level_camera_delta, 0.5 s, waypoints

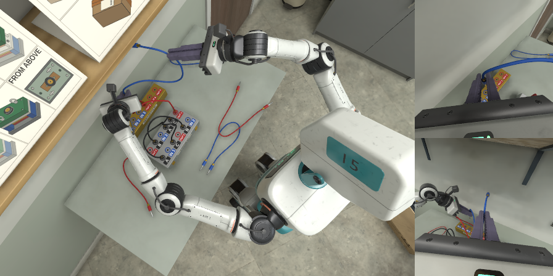R -109 609 405, -89 41 18, 20 1 98, 5. L -329 823 370, -20 72 66, 95 -1 30, 13. Base. Camera 1085, 0 97 22, 100 0 0

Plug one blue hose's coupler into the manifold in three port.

R439573528498503489496 L492601500501498500487 B500500500
